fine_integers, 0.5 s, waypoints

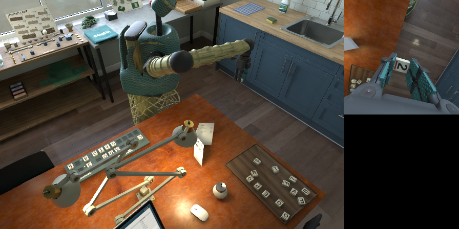R 652 -189 349, 0 0 -100, 59 81 0, 35. Base. Camera 591 -1539 1301, -21 68 -71, 96 26 -3
65235,-18876,34925,-9763,-29805,-10,3531,0,0,0

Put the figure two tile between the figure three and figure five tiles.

65233,-18882,34932,-9757,-29810,-5,2150,-6,0,-256
